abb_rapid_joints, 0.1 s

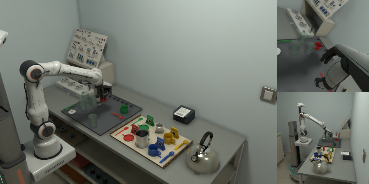R joints 6 -5 123 25 44 -73, 550 46 138, 0 -1 -100, 85 52 -1, 72, tips 21 20 177, 34 113 178, 9 113 178, -14 57 94, -30 56 84. Torso joints 459. Base. Camera -514 -1250 1113, 66 58 -48, 66 -75 -1
MoveAbsJ [6.0,-5.2,122.7,25.1,43.6,-73.1], vmax, fine, tool0;
g_MoveTo 72.1;
Set_thumb [21.1,19.6,176.7];
Set_index [33.8,112.6,178.0];
Set_middle [8.9,113.2,177.8];
Set_ring [-13.9,57.3,93.6];
Set_little [-29.9,55.6,84.2];
Set_torso [458.6];
Set_base [0.0,0.0,0.0];

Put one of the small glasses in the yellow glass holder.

MoveAbsJ [-1.9,-7.3,124.8,24.0,40.6,-66.7], vmax, fine, tool0;
g_MoveTo 71.9;
Set_thumb [21.1,19.4,176.8];
Set_index [33.8,112.5,178.0];
Set_ring [-14.0,57.4,93.4];
Set_little [-29.8,55.7,84.1];
Set_base [0.0,-0.2,0.0];
